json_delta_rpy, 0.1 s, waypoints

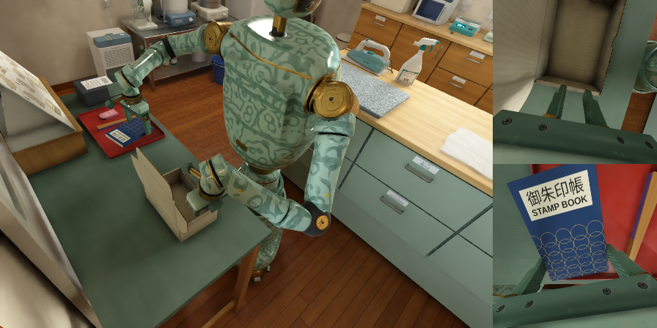R 363 -380 58, -1 0 -100, 20 -98 0, 99. L 425 129 106, 1 -25 -97, -100 3 -1, 29. Base. Camera 712 505 785, -54 -45 -71, -73 68 12

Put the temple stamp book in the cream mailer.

{"right": {"position": {"x": 3.3, "y": 13.7, "z": 20.0}, "rotation": {"roll": -0.2, "pitch": -0.4, "yaw": 6.6}, "grip": 0.81}, "left": {"position": {"x": 0.1, "y": 0.2, "z": -0.1}}, "base": {"forward": -0.3, "left": 0.1, "turn_left": 0.0}}
